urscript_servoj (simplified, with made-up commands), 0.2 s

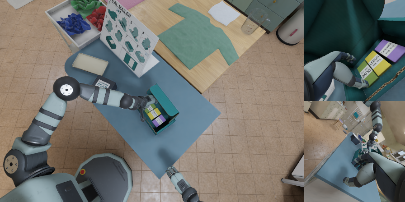R joints 135 39 9 101 -21 -43 -92, 471 -185 988, 1 24 -97, 6 97 24, 45, tips 13 11 104, 17 69 105, 4 68 105, -10 69 102. L joints 112 27 49 88 40 12 -31, 617 174 923, 0 0 -100, -100 4 0, 68, tips 13 0 105, 20 -80 106, 5 -81 105, -9 -34 55. Torso joints 744. Base. Camera 412 -31 1814, 25 23 -94, 79 -61 6
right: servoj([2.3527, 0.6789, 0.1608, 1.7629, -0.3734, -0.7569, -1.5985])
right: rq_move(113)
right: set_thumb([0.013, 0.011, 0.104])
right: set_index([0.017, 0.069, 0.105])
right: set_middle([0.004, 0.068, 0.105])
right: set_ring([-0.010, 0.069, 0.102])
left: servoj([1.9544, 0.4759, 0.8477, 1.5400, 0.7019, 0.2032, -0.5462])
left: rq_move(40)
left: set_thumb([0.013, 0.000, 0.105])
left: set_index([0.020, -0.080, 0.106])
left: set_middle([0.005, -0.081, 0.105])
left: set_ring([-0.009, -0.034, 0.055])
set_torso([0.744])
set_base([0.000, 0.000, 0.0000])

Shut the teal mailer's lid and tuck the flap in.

right: servoj([2.3095, 0.6531, 0.2098, 1.7057, -0.3815, -0.7737, -1.5645])
right: set_index([0.017, 0.068, 0.105])
right: set_middle([0.004, 0.069, 0.105])
left: servoj([2.0540, 0.5227, 0.8567, 1.6655, 0.7693, 0.2012, -0.4960])
left: rq_move(93)
left: set_thumb([0.013, -0.010, 0.105])
left: set_index([0.020, -0.072, 0.105])
left: set_middle([0.005, -0.070, 0.105])
set_base([0.000, 0.000, -0.0002])
